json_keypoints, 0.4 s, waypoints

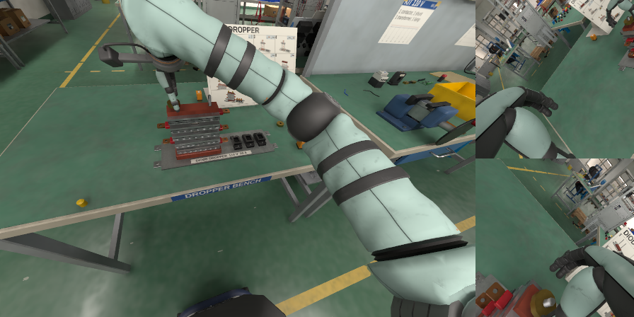R 631 4 176, 0 -1 -100, 100 0 0, 61, tips 5 1 104, 20 74 105, 6 74 105. L 468 373 320, 0 0 -100, -98 21 0, 72, tips 12 3 105, 21 -82 105, 5 -82 105. Base. Camera 235 -25 396, 60 -26 -76, -29 -95 9
{"right": {"points": [631.4, 4.9, 295.8, 590.9, 4.4, 175.9, 671.8, 4.1, 175.8], "thumb": [5.5, 0.9, 103.6], "index": [20.4, 74.4, 105.3], "middle": [5.7, 74.3, 105.0]}, "left": {"points": [467.8, 373.6, 440.5, 422.8, 382.7, 320.3, 513.3, 363.5, 320.6], "thumb": [12.5, 3.1, 104.5], "index": [20.5, -82.1, 105.4], "middle": [5.0, -82.0, 105.5]}, "base": [0.0, 0.0, 0.000]}

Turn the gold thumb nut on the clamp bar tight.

{"right": {"points": [651.3, 15.4, 295.7, 616.7, 15.2, 175.7, 686.0, 15.6, 175.7], "thumb": [13.6, 5.2, 104.6], "index": [20.4, 74.6, 105.3]}, "left": {"points": [468.7, 372.7, 440.4, 423.2, 381.5, 320.4, 513.9, 363.5, 320.3], "thumb": [12.4, 3.5, 104.5], "index": [20.5, -82.9, 105.4], "middle": [5.5, -82.1, 105.4]}, "base": [-0.5, 0.2, 0.000]}
